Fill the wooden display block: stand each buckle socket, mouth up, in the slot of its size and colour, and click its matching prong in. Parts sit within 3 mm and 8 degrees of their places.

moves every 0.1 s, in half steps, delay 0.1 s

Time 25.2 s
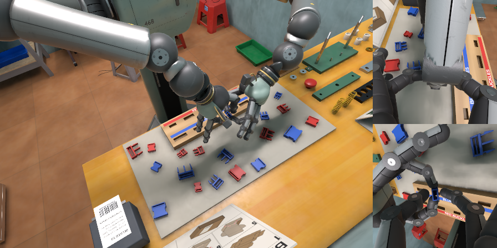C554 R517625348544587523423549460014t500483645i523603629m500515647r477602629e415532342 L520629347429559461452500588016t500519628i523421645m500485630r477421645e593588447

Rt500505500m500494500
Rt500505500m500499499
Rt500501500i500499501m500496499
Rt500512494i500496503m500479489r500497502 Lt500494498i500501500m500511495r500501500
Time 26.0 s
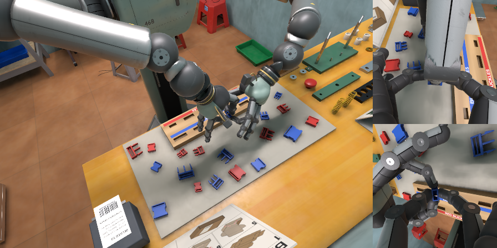C554 R518625348544587523423549460003t500489644i523598633m500510646r477598633e415532342 L520629347429559461452500588018t500520628i523422645m500485631r477422645e593588447

R483504499502504501500i500493505r500493505 L527480514t500501500m500499499
R476504504506510505500i500493504r500493504 L542474518498502499500t500503500i500496498m500496500r500496498e514472521
R484504520516530518500i500493504r500494504 L563478515495506491500t500507500i500487493m500492500r500487493e513464519
R497502539524552530500i500493504r500493504 L576486511491514480500t500501500i500483489m500498500r500483489
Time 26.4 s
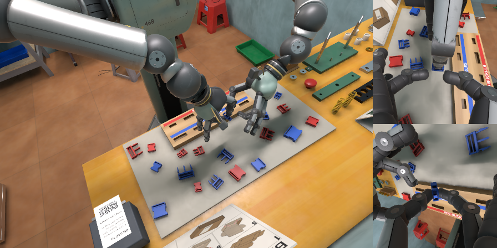C554 R515626348543587523421549464003t500489644i523590638m500510646r477590639e413532341 L526625350430559461452500588021t500521628i523421645m500483630r477420645e595585451

R511504550530564540500i500493504r500493504 L590500504488528461500t500503501i500484489m500496500r500484489
R517508555532570546500i500493504r500495503e576498511 L596510496485540446500t500505501i500488491m500495500r500488491
R521512553526574550500i500493503r500496502e591504515 L595522487488550436500t500509500i500492494m500491500r500492494
R521516553522578552500e593514516 L595532485491558428500t500511504m500489502
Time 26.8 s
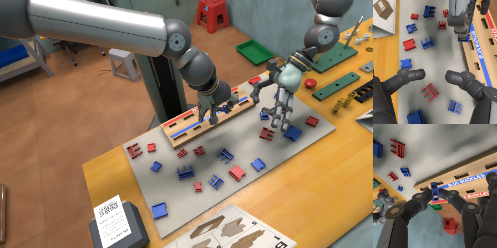C554 R516627357529592525404526513003t500489644i523583643m500510646r477583643e423532342 L545625351440573467472519594030t500525629i523402633m500478631r477402633e596574449

R521522550518576551500 L588540481497564428500t500512509i500498498m500488507r500498498
R520528545513574547500 L579548482504566431500t500509509m500490508e440436402
R517534537507570542500r500498501 L566554482511568436500t500505505e426432401
R510538526505560535500 L557556484513566446500i500498498r500497497e420438409
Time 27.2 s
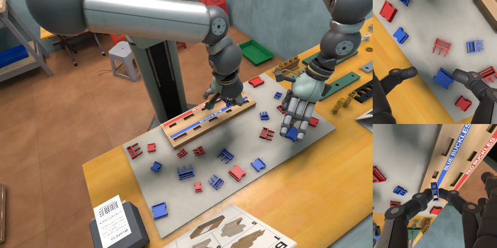C554 R521632368508596527425488565003t500489644i523578645m500510646r477581644e442536346 L565635347471595485528523593056t500538635i523399631m500464636r477399631e587560431

R503534515502536520500 L539552488512554460500i500497497e430464428
R499530507 L523548493508540471500e447494444
R499516502 L508530499504522485500
hold
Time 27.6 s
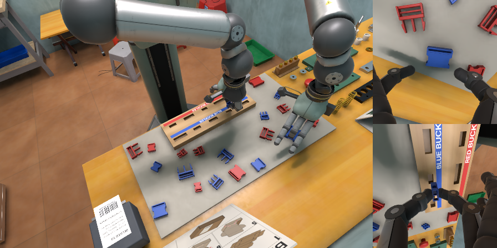C554 R522640371500596528450476583003t500489644i523578645m500510646r477579645e451542348 L575647345498600500567502574061t500540638i523400631m500462639r477400631e574551417

L499498502500500497500
R497498503 L496498502t500501500
R497498500500500500500
hold
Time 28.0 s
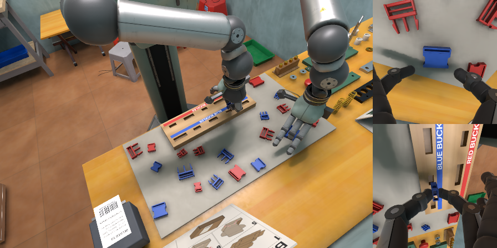C554 R522641372500596528450476583003t500489644i523578645m500510646r477579645e451543348 L575648345500600500569500572060t500539637i523400631m500462639r477400631e573552416

hold
hold
L496498502
hold
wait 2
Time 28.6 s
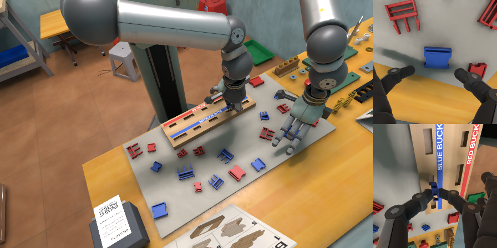C554 R522641371500596528450476583003t500489644i523578645m500510646r477579645e451543348 L575648345500600500569500572061t500540637i523400631m500462639r477400631e573552416

Lt500502502m500498502
Lt500510506m500490506
Lt500523509m500479508
Lt500529507m500472507
Lt500525503m500475503
Lm500485500
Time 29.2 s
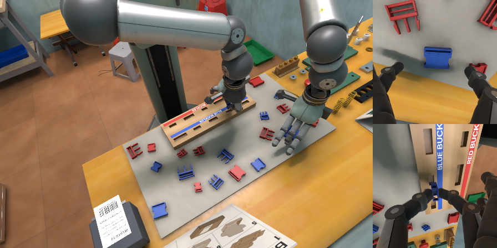C554 R522641371500596528450476583003t500489644i523578645m500510646r477579645e451543348 L575648345500600500569500572110t500564646i523400631m500436648r477399631e573552415

Lt500508499m500494499
Lt500504499
hold
R497504503502500501500 Lt500497500i500498498m500503500r500498498
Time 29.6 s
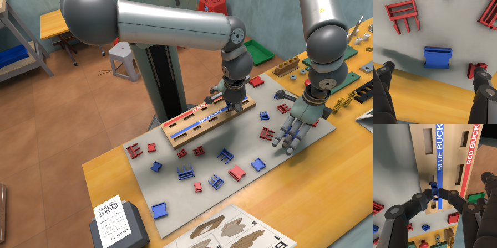C554 R522641371500596528450476583003t500489644i523578645m500510646r477579645e451543348 L575648345500600500569500572126t500575645i523400631m500427647r477399631e573552415

R497512503505498504500 Lt500494500m500507500
R499518502506498505500 Lt500491500m500509500
R500518500506498505500 Lt500490499m500510499
R497516500505498504500 Lt500491499i500497497m500510499
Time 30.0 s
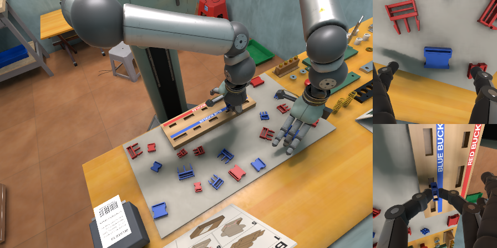C554 R523644372497595531450471582003t500489644i523578645m500510646r477579645e453545349 L575648345500600500569500572116t500568646i523401632m500435647r477400632e573552415

R496512502 Lt500492499m500510499
R496508499 Lt500493500m500511500
R495504493 Lt500494500m500511500
R495502493 Lt500493500m500512501
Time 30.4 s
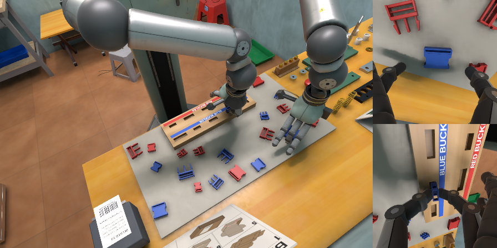C554 R522646371495594533449469581003t500489644i523578645m500510646r477579645e455547349 L575648345500600500569500572094t500559645i523401632m500447646r477400632e573552416

R497504500 Lt500493499m500512500
R498506506493500499500 Lt500492500m500505500
R498506509480502502500 Lt500491500m500505500
R498502509477504502500 Lt500491500m500503500
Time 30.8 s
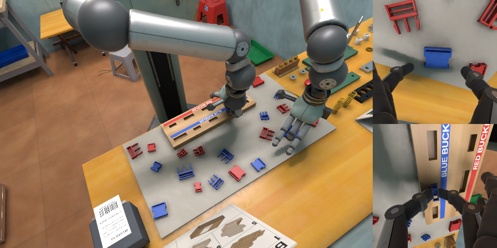C554 R522648371495596529450472582003t500489644i523578645m500510646r477579645e455547349 L575648345500600500569500572076t500552645i523401632m500458647r477400632e573552416

Lt500491500
Lt500501500m500503500
Lt500497500i500498498m500511499r500499499
Lt500501500i500496497m500501500r500497497
